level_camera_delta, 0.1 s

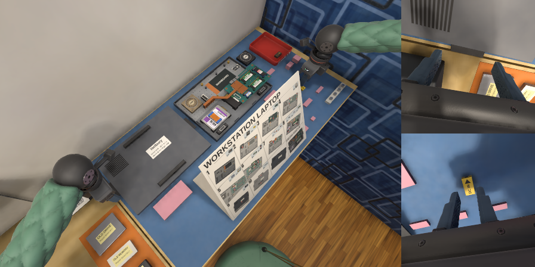R 410 743 585, 0 100 -1, 75 1 66, 27. L -319 726 144, 0 100 0, 71 0 -70, 80. Base. Camera 793, -2 90 43, 100 2 0

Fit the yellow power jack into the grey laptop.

R500518500501501500500 L500500501
